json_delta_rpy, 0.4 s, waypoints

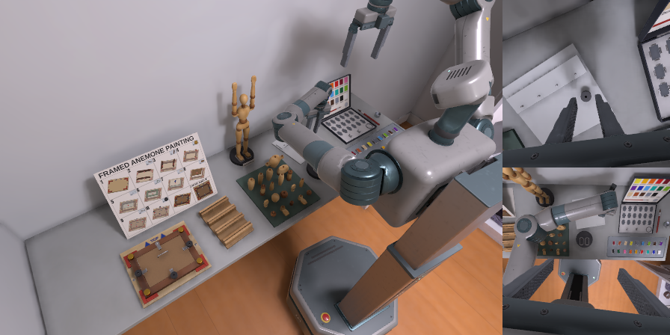R 442 -24 601, 0 0 -100, 0 -100 0, 128. L 640 -86 66, 0 0 -100, -10 -100 0, 36. Base. Camera -229 780 1132, 56 -33 -76, -46 -89 5

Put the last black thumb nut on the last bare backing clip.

{"right": {"position": {"x": -0.1, "y": 0.1, "z": 0.0}, "rotation": {"roll": -0.1, "pitch": 0.0, "yaw": 0.0}}, "left": {"position": {"x": -0.2, "y": 1.1, "z": -37.0}}, "base": {"forward": 0.1, "left": -0.1, "turn_left": 0.0}}
